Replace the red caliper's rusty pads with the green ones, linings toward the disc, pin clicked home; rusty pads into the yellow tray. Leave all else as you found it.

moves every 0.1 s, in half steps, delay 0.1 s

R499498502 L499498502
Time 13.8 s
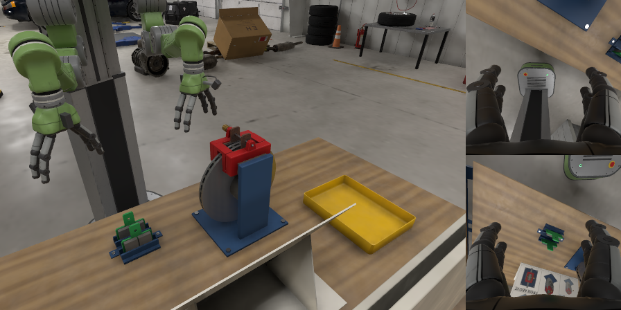C531 R398598404500600500550500587126t518426647i518574647m482574647r482426647e372562471 L468598469500600500450500413126t518574647i518426647m482426647r482574647e434550537

B502502495
B507509484
L500500504 B514517468
B521525452
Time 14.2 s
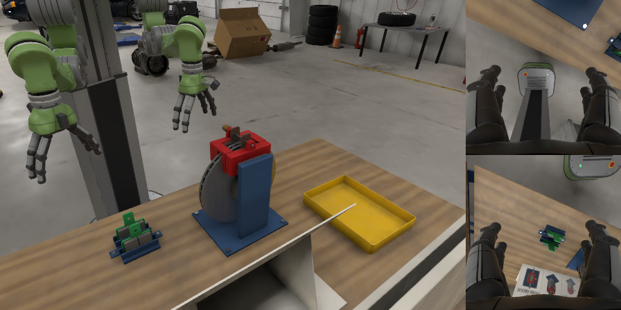C531 R396598403500600501552499585126t518426647i518574647m482574647r482426647e372562471 L468597467500600500448500415126t518574647i518426647m482426647r482574647e436550536

B527531440
B531535433
B533537429
B532536430
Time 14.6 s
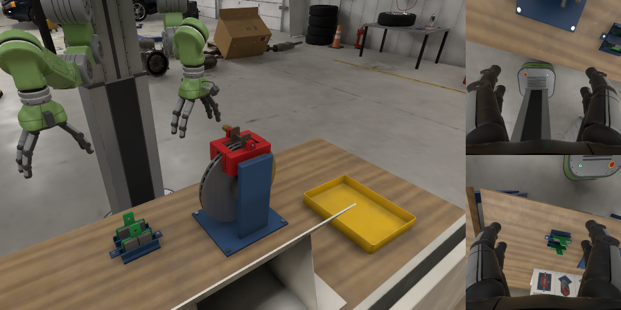C531 R388598407500600500567500575126t518426647i518574647m482574647r482426647e376562477 L470598457500600500433500425126t518574647i518426647m482426647r482574647e449550531

R496500501 B530533434
B526528444
B520523456
B512515471
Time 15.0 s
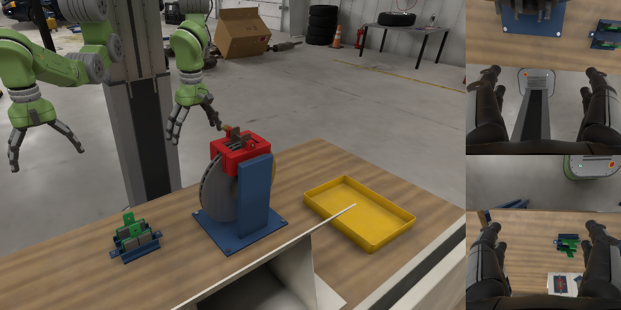C531 R380598411500600500579500561126t518426647i518574647m482574647r482426647e380562483 L470598445500600500421500439126t518574647i518426647m482426647r482574647e462550521

B505506487
hold
hold
hold
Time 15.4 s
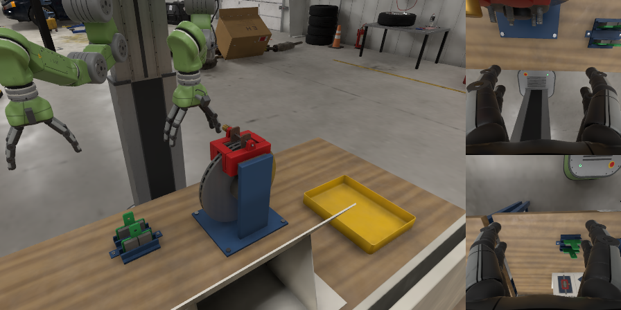C531 R378598412500600500581500558126t518426647i518574647m482574647r482426647e382562484 L469597443500600500419500442126t518574647i518426647m482426647r482574647e465550518

L504500500
hold
hold
hold
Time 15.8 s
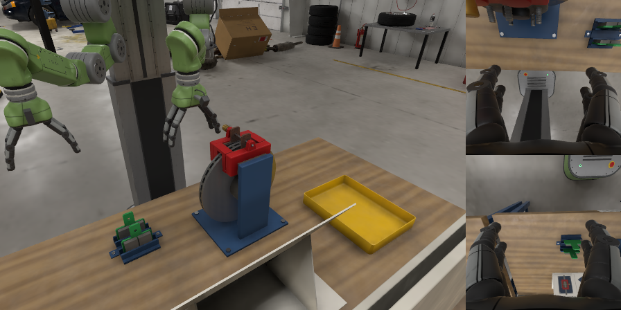C531 R378598412500600500581500558126t518426647i518574647m482574647r482426647e382562484 L469598442500600500419500442126t518574647i518426647m482426647r482574647e465550518

hold
hold
hold
R508500501500496500500t500505500i500495500m500495500r500505500 L506490499496500498500t500494500i500506500m500506500r500494500
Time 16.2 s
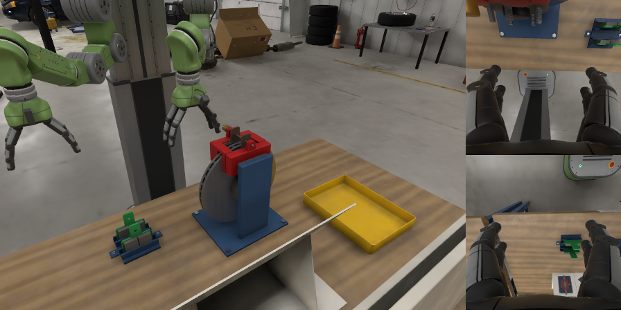C531 R377598412500600500581500558126t518426647i518574647m482574647r482426647e382562484 L469598442500600500419500442126t518574647i518426647m482426647r482574647e465550518

R516504500500490500500t500511500i500489500m500489500r500511500 L513478493490500495500t500489500i500511500m500511500r500489500
R524508498500482500500t500511500i500489500m500489500r500511500 L518464486485500490500t500489500i500512500m500512500r500488500
R530512497500476500500t500509499i500489499m500489499r500511499 L522454480481500486500t500491500i500511500m500511500r500489500
R539514496498468500500t500507500i500489500m500489500r500511500 L531440473476500481500t500494500i500511500m500511500r500489500
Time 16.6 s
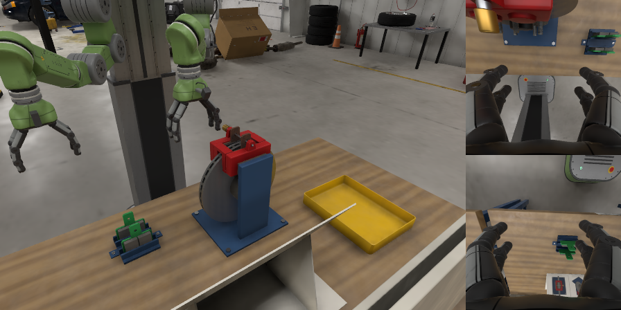C531 R381599411500600501575500566108t518437647i518562647m482562647r482438647e382563484 L472592440505600492419500442108t518562647i518438647m482438647r482562647e465550519

R545518495498464500500t500505500i500489500m500489500r500511500 L539436472470500479500t500495500i500511500m500511500r500489500
R549518493500462500500t500506500i500488500m500488500r500512500 L546450481466500478500t500495500i500511500m500511500r500489500
R551520493500462500500t500507500i500489500m500489500r500511500 L553472491468500479500t500493500i500511500m500511500r500489500
R551520495498460498500t500508500i500489500m500489500r500511500 L554496504472500481500t500492500i500511500m500511500r500489500
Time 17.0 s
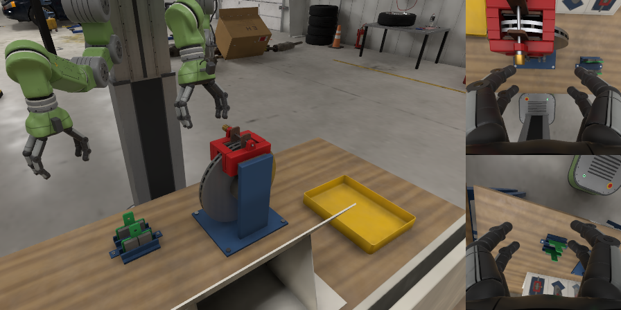C531 R391604409500600501555500583086t518446647i518548647m482548647r482452647e385565482 L481581434520594472419500442088t518555647i518451647m482451647r482549647e465551522

R549518495498460498500t500508500i500488500m500488500r500512500 L551510511476500483500t500491500i500511500m500511500r500488500
R549518493500462500500t500509500i500488500m500488500r500512500 L539516514483500486500t500491500i500512500m500512500r500488500
R549520493500462500500t500509500i500488500m500488500r500512500 L525514513489500491500t500491500i500512500m500512500r500488500
R549520491498462500500t500509500i500488500m500488500r500512500 L513508507t500492500i500512500m500512500r500488500
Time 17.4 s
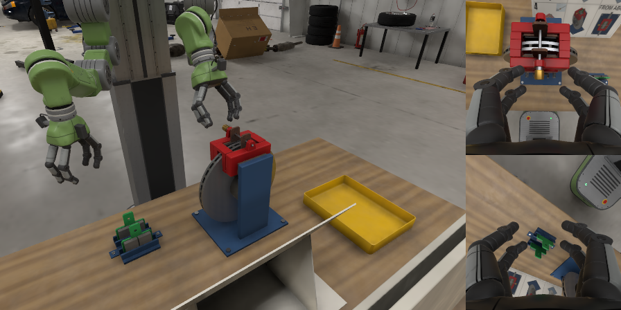C531 R401608408499600501529499596062t518456647i518535647m482535647r482465647e388567480 L490583435530586458419500442063t518544647i518465647m482465647r482535647e466559531

R549520493498462498500t500511500i500488500m500488500r500512500 L506502505t500490500i500511500m500511500r500489500
R549518493498462498500t500512500i500488500m500488500r500512500 Lt500488500i500506500m500506500r500494500
R549518493498462498500t500512500i500494500m500494500r500506500 Lt500488500i500504500m500504500r500496500
R549518493498462500500t500512500i500495500m500495500r500505500 Lt500497499i500503499m500503499r500497499
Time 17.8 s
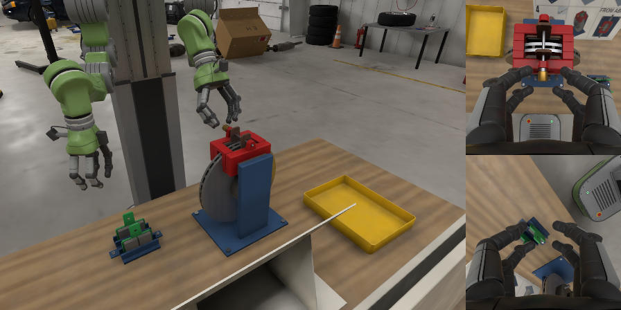C531 R412613406500600501501499600034t518470647i518521647m482521647r482479647e391569478 L492583435531585457419500442038t518531647i518476647m482476647r482524647e466561533

R547520495498462500500t500504499i500497499m500497499r500503499 Lt500493498i500513496m500513496r500487496
R547522495498460500500t500507497i500486495m500486495r500514495 Lt500497500i500501500m500501500r500499500
R545524493498460498500t500502500i500499500m500499500r500501500 Lt500496501
R541530494500462498500t500503501 Lt500499500i500499501m500499501r500502501
